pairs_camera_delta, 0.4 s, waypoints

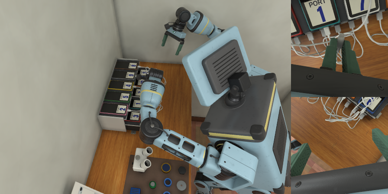R 153 -299 1276, -28 79 54, -66 -57 48, 110. L 17 -10 1240, -16 48 86, 60 -65 47, 11. Base. Camera 1125, -5 -62 -78

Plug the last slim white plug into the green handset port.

R: position x=+0 y=+0 z=+0 | L: position x=-63 y=+11 z=+0 rotation rx=-1.2 ry=-16.2 rz=-20.0 grip=-11
